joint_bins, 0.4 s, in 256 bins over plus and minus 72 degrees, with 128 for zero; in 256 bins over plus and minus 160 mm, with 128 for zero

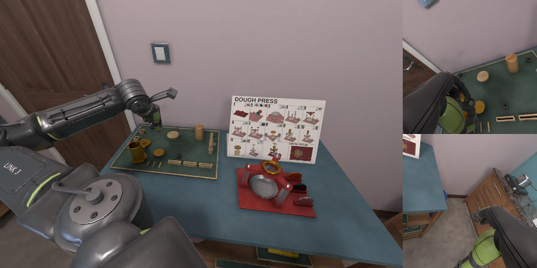R joints 61 69 -35 127 -111 95 -133, 421 -294 252, 0 0 -100, 100 0 0, 96, tips 15 -12 123, 21 106 124, 4 106 125, -13 107 122, -28 104 102. L joints 91 122 -78 129 64 -81 73, 261 557 216, 13 -4 -99, -46 -89 -2, 7, tips 18 -31 107, 18 -62 108, 6 -44 65, -10 -43 58, -21 -42 52. Torso joints 413. Base. Head 51 38. Camera 74 67 574, 50 61 -62, 77 -63 0

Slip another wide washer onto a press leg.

128 128 128 128 128 128 128 255 128 128 128 128 128 128 128 128 128 128 128 128 128 128 128 123 98 135 137 124 106 160 0 128 128 128 128 128 128 128 128 128 128 128 128 128 128 128 128 128 128 128 128 128
